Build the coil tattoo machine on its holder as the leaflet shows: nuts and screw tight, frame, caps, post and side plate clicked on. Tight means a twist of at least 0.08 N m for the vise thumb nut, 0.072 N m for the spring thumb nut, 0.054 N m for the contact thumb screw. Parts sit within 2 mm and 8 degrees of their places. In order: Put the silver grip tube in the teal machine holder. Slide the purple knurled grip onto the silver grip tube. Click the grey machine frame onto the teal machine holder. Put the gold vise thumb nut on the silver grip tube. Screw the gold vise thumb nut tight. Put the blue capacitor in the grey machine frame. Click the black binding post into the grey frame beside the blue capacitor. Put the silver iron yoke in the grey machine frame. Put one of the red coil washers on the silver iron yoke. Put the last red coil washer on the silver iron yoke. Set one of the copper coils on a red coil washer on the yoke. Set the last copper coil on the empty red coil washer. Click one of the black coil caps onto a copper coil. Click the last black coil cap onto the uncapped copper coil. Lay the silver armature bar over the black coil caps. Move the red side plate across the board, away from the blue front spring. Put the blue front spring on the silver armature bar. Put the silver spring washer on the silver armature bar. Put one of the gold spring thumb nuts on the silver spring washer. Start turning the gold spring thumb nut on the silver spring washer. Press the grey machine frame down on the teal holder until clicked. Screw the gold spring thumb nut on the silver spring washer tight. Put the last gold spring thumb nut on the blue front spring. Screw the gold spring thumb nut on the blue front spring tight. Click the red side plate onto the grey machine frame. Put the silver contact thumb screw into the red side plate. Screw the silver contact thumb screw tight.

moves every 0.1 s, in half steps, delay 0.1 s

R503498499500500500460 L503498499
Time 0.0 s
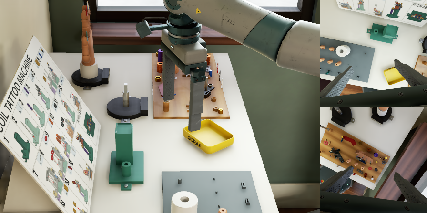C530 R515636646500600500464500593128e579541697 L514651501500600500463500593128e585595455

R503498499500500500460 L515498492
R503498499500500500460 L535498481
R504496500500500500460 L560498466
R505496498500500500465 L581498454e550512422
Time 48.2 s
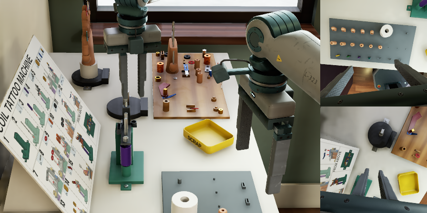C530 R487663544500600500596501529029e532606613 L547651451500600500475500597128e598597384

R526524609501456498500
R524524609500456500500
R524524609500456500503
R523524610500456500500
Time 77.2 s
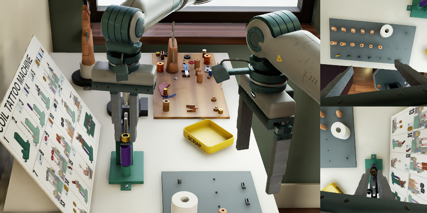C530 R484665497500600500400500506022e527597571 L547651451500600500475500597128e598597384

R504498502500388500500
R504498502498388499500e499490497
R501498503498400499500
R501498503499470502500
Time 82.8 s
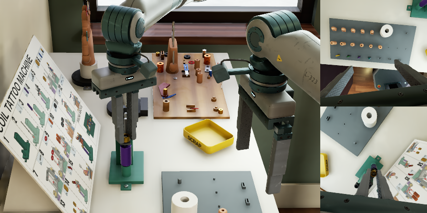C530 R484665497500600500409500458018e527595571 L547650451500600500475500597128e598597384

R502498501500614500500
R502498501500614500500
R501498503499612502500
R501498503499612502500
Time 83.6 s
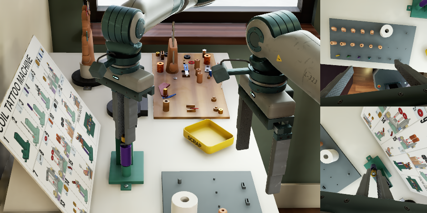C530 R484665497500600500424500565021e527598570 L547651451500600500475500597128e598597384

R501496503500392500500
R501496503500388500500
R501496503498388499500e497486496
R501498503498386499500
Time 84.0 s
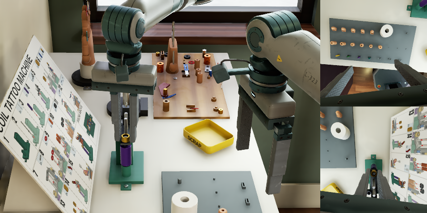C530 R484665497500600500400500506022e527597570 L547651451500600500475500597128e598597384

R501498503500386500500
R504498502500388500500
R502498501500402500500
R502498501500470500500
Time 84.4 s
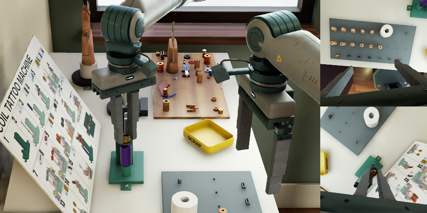C530 R484665497500600500420500440022e527595571 L547651451500600500475500597128e598597384

R501498503499548502492e500500496
R503498504499602502500
R501498503499622502500
R501498503500626500500
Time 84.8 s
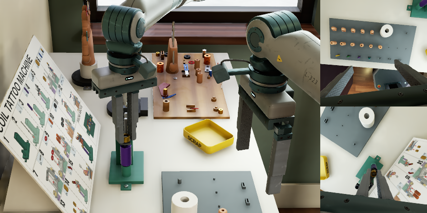C530 R484665497500600500407500464018e527595571 L547651451500600500475500597128e598597384

R501498503500628500495
R503498504500628500500e503508493
R503498504500620500500
R503498504500582500500
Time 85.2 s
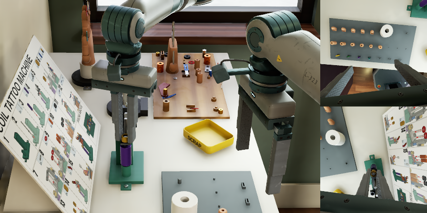C530 R484665497500600500408500540018e527597570 L547651451500600500475500597128e598597384

R503498504500542500500
hold
hold
hold
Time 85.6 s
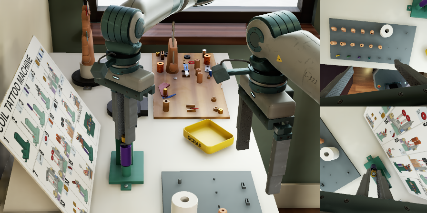C530 R483665497500600500423500563018e527598570 L547651451500600500475500597128e598597384

R504498502500500500510
R504498502500500500504
R502498501
hold
R501496503500492500500
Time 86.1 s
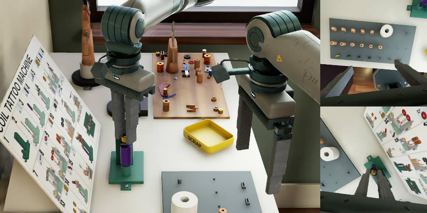C530 R484665497500600500423500564022e527598570 L547651451500600500475500597128e598597384

R501496503500456500500
R501498503500416500500
R502498501500386500500
R502498501500376500500
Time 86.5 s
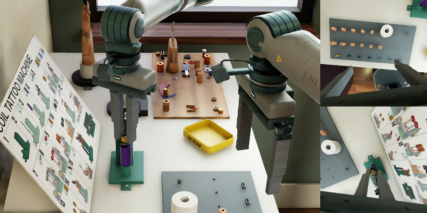C530 R483665497500600500410500544022e527597570 L547651451500600500475500597128e598597384

R502496501500374500500e499486497
R503498504500374500500
R503498504498372499500
R501498503498386499500
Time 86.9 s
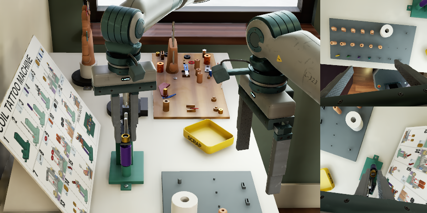C530 R484665496500600501405500469022e527595570 L547651451500600500475500597128e598597384

R501498503500454500500
R502498501499534502493e501500494
R504498502499588502500
R500498500499608502500
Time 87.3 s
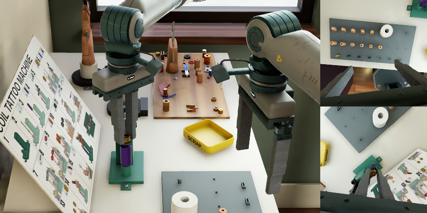C530 R484665497500600501422501438018e527595570 L547651451500600500475500597128e598597384

R502498501500614500500
R502498501500614500495e502506490
R502498501499614502500
R502496501499612502500
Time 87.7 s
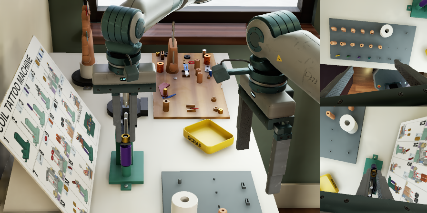C530 R484665497500600501400500501018e527596570 L547651451500600500475500597128e598597384

R502496501500612500500
R502496501500600500500
R502496501498536499500
R502496501497462501510
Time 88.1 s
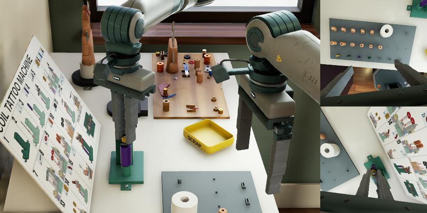C530 R484665497500600501423500563018e527598570 L547651451500600500475500597128e598597384

R502496501497410501504e495488496
R502496501500392500500
R501498503500388500500
R501498503500386500500
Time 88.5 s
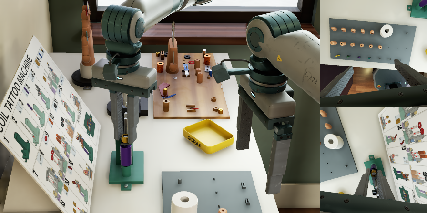C530 R484665496500600500405500531022e527597570 L547651451500600500475500597128e598597384

R503500504500386500500
R503498504500388500500e498488495
R504498502500388500500
R502496501500400500500
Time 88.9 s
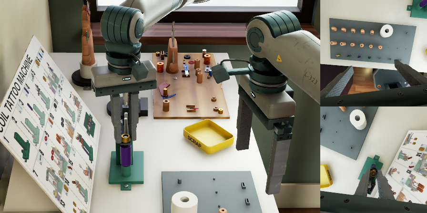C530 R484665496500600500407500463022e527595570 L547651451500600500475500597128e598597384

R502498501500464500500
R501498503499538502493
R503498504499590502500e502506496
R500498500497610501495
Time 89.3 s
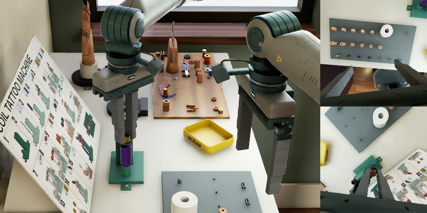C530 R484665497500600501422501438018e527595570 L547651451500600500475500597128e598597384

R502498501498614499500
R502498501500614500500
R502498501500612500500
R502498501500612500500e503508493
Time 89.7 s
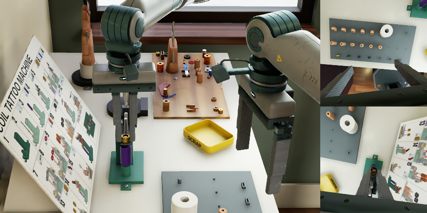C530 R484665497500600500400500501018e527596570 L547651451500600500475500597128e598597384

R502498501499612502500
R502498501499600502500
R502498501500536500500
R502498501500462500510
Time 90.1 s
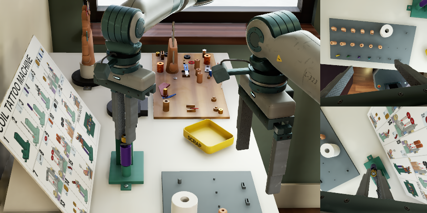C530 R484665497500600500423500563018e527598570 L547651451500600500475500597128e598597384

R502498501500410500504
R502498501500390500500e498486495
R501498503500388500500
R501496503498388499500
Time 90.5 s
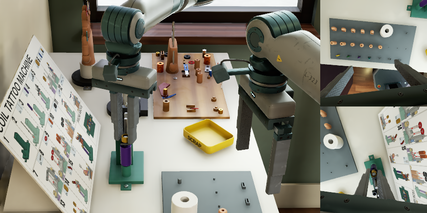C530 R484665496500600501405500531022e527597570 L547651451500600500475500597128e598597384

R503498504498388499500
R503498504500386500500
R503498504500386500500e498488495
R501498503500400500500
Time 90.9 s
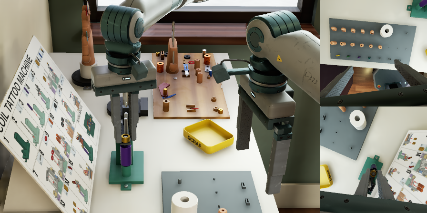C530 R484665496500600500407500463022e527595570 L547651451500600500475500597128e598597384

R501498503500470500500
R502498501499548502493
R504498502499604502500
R500498500499622502500e503510493
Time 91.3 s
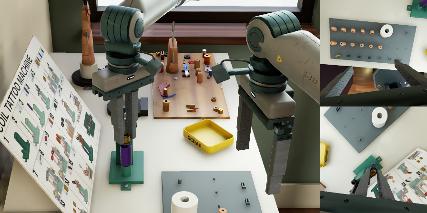C530 R484665497500600501420501440018e526594570 L547651451500600500475500597128e598597384

R500498500500626500495
R502498501500628500500
R502498501499628502500
R502498501499620502500e503510493
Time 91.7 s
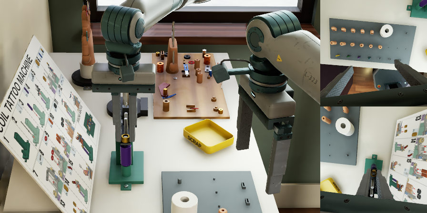C530 R484665497500600501401500512018e527596570 L547651451500600500475500597128e598597384

R502498501499584502500
hold
hold
hold
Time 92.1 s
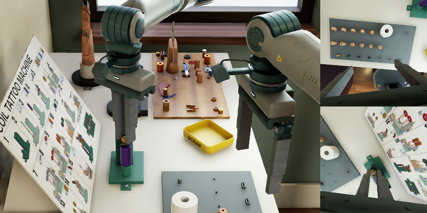C530 R484665497500600501422500563018e527598570 L547651451500600500475500597128e598597384

hold
R502498501498500499510
R502498501500500500504
R503498504500500500500
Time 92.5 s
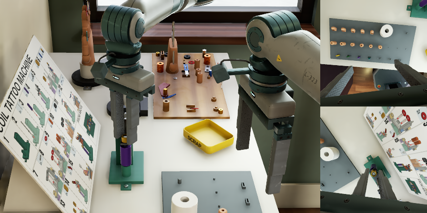C530 R484665496500600500423500563028e527598570 L547651451500600500475500597128e598597384

hold
R502498505500492500500
R503498504500456500500
R501498503500416500500
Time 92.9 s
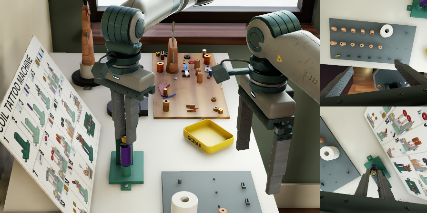C530 R484665497500600500421500561022e527598570 L547651451500600500475500597128e598597384

R502496501500386500500
R502496501500376500500e499486497
R501498503498374499500
R503498504500374500500
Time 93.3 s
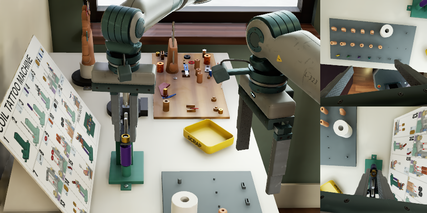C530 R484665496500600500400500498022e527596570 L547651451500600500475500597128e598597384

R503498504500372500500
R502498501500386500500
R501498503500456500500e501496494
R502498501497534501493
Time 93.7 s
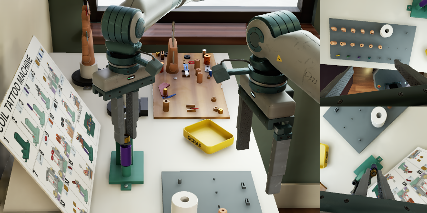C530 R484665497500600501427500432022e527595571 L547651451500600500475500597128e598597384

R502496501499588502500
R503498504500608500500e503506495
R502498501500612500500
R502498501500614500500
